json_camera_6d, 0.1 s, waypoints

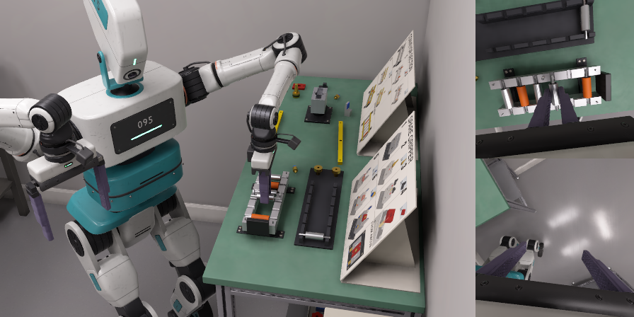R -342 127 1271, 5 82 57, -74 41 -53, 128. L 78 105 1672, 5 82 57, -22 56 -80, 18. Base. Camera 1956, -5 -82 -57
{"right": {"position": [-0.342, 0.127, 1.271], "rotation": [0.672, 0.396, -0.626, -0.739, 0.410, -0.534], "gripper": 0.128}, "left": {"position": [0.078, 0.105, 1.672], "rotation": [0.974, 0.087, -0.208, -0.221, 0.562, -0.797], "gripper": 0.018}, "base": [0.000, 0.000, 0.000]}

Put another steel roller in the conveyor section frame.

{"right": {"position": [-0.342, 0.127, 1.271], "rotation": [0.672, 0.396, -0.626, -0.739, 0.410, -0.534], "gripper": 0.128}, "left": {"position": [0.078, 0.110, 1.677], "rotation": [0.973, 0.091, -0.211, -0.225, 0.560, -0.797], "gripper": 0.000}, "base": [-0.001, 0.000, 0.001]}
